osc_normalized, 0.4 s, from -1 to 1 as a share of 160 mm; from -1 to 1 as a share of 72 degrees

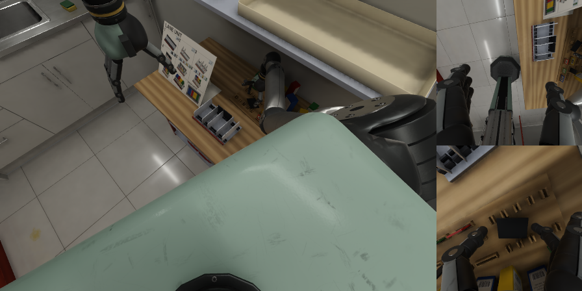R 541 -525 76, 4 20 -98, 97 -24 -1, 77, tips 0 -49 145, 23 101 130, 0 47 147, -23 102 129. L 484 -40 503, 0 0 -100, 0 -100 0, 126, tips 0 76 145, 23 -74 147, 0 -74 147, -23 -74 147. Base. Head -31 66. Camera 107 -34 820, 35 -21 -91, -52 -86 0

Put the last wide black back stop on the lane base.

[0.000, -0.130, -0.071, 0.026, -0.001, -0.031, -0.24, 0.000, 0.000, 0.000, 0.000, 0.000, 0.000, 0.000, 0.000, 0.000, 0.000, 0.000, 0.000, 0.001, 0.001, 0.000, 0.000, 0.000, 0.000, -1.00, 0.000, 0.000, 0.000, 0.000, 0.000, 0.000, 0.000, 0.000, 0.000, 0.000, 0.000, 0.000, 0.000, 0.000, 0.000, 0.000, 0.000]
